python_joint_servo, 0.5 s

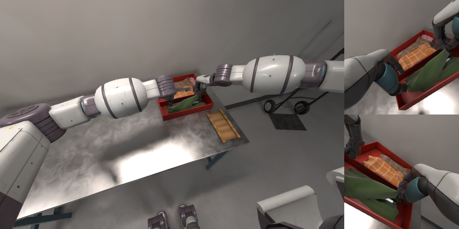R joints 99 68 -105 111 42 -44 61, 684 -337 98, 3 0 -100, 99 10 3, 0, tips 22 54 151, 32 70 154, 6 67 153. L joints 84 21 -86 107 30 -83 85, 656 -127 112, 0 -7 -100, -100 5 -1, 36, tips 21 -30 153, 30 -86 154, 6 -87 154. Torso joints 512. Base. Head -14 54. Camera 164 -18 673, 56 -14 -81, -25 -97 0
right.servo_j([1.729, 1.183, -1.829, 1.941, 0.731, -0.769, 1.060])
right.gripper.move(0.000)
right.move_thumb(0.022, 0.054, 0.151)
right.move_index(0.032, 0.070, 0.154)
right.move_middle(0.006, 0.067, 0.153)
left.servo_j([1.464, 0.372, -1.501, 1.863, 0.523, -1.445, 1.478])
left.gripper.move(0.036)
left.move_thumb(0.021, -0.030, 0.153)
left.move_index(0.030, -0.086, 0.154)
left.move_middle(0.006, -0.087, 0.154)
torso.move(0.512)
base.move(0.000, 0.000, 0.000)
head.move(-0.250, 0.951)

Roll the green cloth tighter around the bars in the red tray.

right.servo_j([1.736, 1.184, -1.825, 1.940, 0.746, -0.775, 1.048])
right.move_thumb(0.025, 0.077, 0.140)
right.move_index(0.029, 0.049, 0.145)
right.move_middle(0.007, 0.059, 0.149)
left.gripper.move(0.037)
left.move_thumb(0.022, -0.030, 0.153)
left.move_middle(0.005, -0.086, 0.155)
head.move(-0.248, 0.951)
